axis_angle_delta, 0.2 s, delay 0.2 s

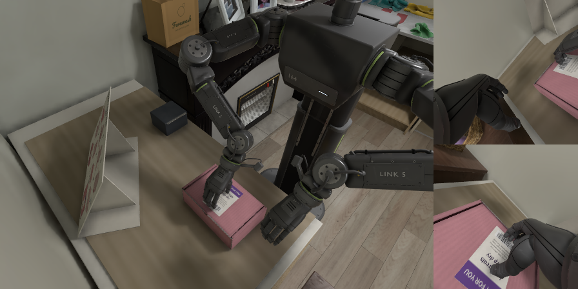R 511 8 98, 1 0 -100, 99 12 1, 58, tips 13 4 104, 17 75 105, 3 75 105, -11 75 102, -23 75 92. L 510 206 211, 0 0 -100, -98 18 0, 53, tips 13 -7 105, 18 -72 106, 3 -72 105, -11 -73 102, -23 -74 92. Base. Camera 828 316 824, -47 -49 -73, -74 68 2

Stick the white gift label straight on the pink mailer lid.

right position: -0.7 -0.1 -0.4; gripper: 6.9; thumb: 0.0 -0.9 0.0; index: 0.0 0.6 0.0; middle: 0.0 0.6 0.0; ring: 0.0 0.6 0.0; little: -0.1 0.6 -0.2
left position: 0.0 0.0 0.0; gripper: 5.3; thumb: 0.0 0.0 0.0; index: 0.0 0.1 -0.1; middle: 0.0 0.0 0.0; ring: 0.0 0.0 0.0; little: 0.0 0.0 0.0
base: 0.0 0.0 0.0
